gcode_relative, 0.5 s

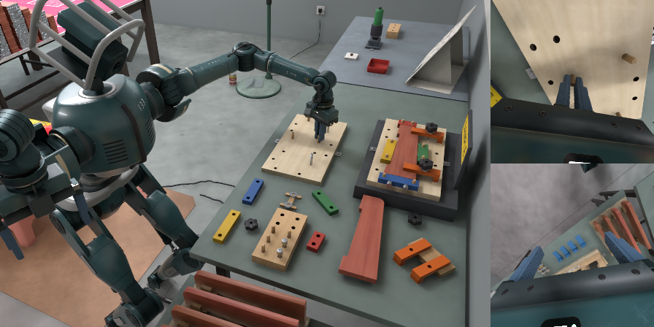R 350 -377 1087, 1 0 -100, 26 97 1, 110. L 460 531 824, 0 0 -100, -94 35 0, 9. Base. Camera 926 -589 1605, -46 65 -60, 83 56 -3

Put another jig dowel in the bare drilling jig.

T2 G91 G1 X0.2 Y-0.3 Z-4.3 A0.1 B0.0 C0.0 S20.2
